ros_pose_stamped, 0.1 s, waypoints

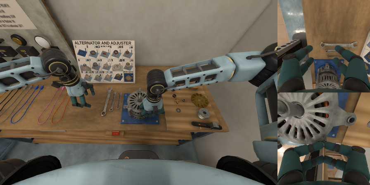R 326 -61 112, -8 -1 -100, 14 -99 0, 0, tips 19 -8 109, 19 9 109, -19 5 107, -19 -5 108. L 379 260 163, 0 0 -100, 100 0 0, 55, tips 19 35 132, 19 -36 131, -19 -35 131, -19 35 131. Base. Head 0 54. Camera 126 2 577, 58 0 -81, 0 -100 0
right_pose: {position: {x: 0.3258, y: -0.0609, z: 0.1116}, orientation: {x: 0.997, y: 0.071, z: -0.041, w: 0.004}}
right_gripper: {position: 0.0003}
right_thumb: {thumb_x: 0.0186, thumb_y: -0.0079, thumb_z: 0.1085}
right_index: {index_x: 0.0186, index_y: 0.0087, index_z: 0.1086}
right_middle: {middle_x: -0.0186, middle_y: 0.0053, middle_z: 0.1074}
right_ring: {ring_x: -0.0186, ring_y: -0.0051, ring_z: 0.1076}
left_pose: {position: {x: 0.3792, y: 0.2600, z: 0.1634}, orientation: {x: 0.708, y: 0.706, z: 0.001, w: 0.002}}
left_gripper: {position: 0.0548}
left_thumb: {thumb_x: 0.0187, thumb_y: 0.0355, thumb_z: 0.1315}
left_index: {index_x: 0.0186, index_y: -0.0356, index_z: 0.1313}
left_middle: {middle_x: -0.0186, middle_y: -0.0352, middle_z: 0.1311}
left_ring: {ring_x: -0.0186, ring_y: 0.0346, ring_z: 0.1311}
base: {forward: 0.0000, left: 0.0000, turn_left: 0.000}
head: {pan: 0.001, tilt: 0.950}

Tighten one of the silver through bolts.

right_pose: {position: {x: 0.3288, y: -0.0468, z: 0.1093}, orientation: {x: 0.949, y: -0.311, z: -0.040, w: -0.011}}
right_gripper: {position: 0.0000}
right_thumb: {thumb_x: 0.0186, thumb_y: 0.0011, thumb_z: 0.1015}
right_index: {index_x: 0.0186, index_y: -0.0064, index_z: 0.0966}
right_middle: {middle_x: -0.0186, middle_y: -0.0068, middle_z: 0.0974}
right_ring: {ring_x: -0.0186, ring_y: 0.0069, ring_z: 0.0976}
left_pose: {position: {x: 0.3794, y: 0.2593, z: 0.1638}, orientation: {x: 0.708, y: 0.706, z: -0.002, w: 0.002}}
left_gripper: {position: 0.0546}
left_thumb: {thumb_x: 0.0187, thumb_y: 0.0361, thumb_z: 0.1314}
left_index: {index_x: 0.0186, index_y: -0.0355, index_z: 0.1314}
left_middle: {middle_x: -0.0186, middle_y: -0.0342, middle_z: 0.1313}
left_ring: {ring_x: -0.0186, ring_y: 0.0343, ring_z: 0.1312}
base: {forward: -0.0001, left: 0.0001, turn_left: 0.000}
head: {pan: 0.000, tilt: 0.950}
